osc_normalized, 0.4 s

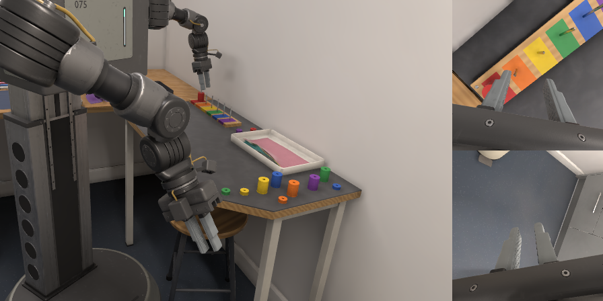R 608 -178 91, 52 5 -85, 84 10 53, 21. L -47 779 109, 25 5 -97, 17 -98 0, 47. Base. Camera 918 -718 563, -44 81 -40, 85 52 10

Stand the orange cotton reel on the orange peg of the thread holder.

[0.000, 0.000, 0.000, 0.000, 0.000, 0.000, 0.62, 0.422, -0.371, 0.025, -0.006, -0.006, -0.191, 0.15, 0.000, 0.000, 0.000]
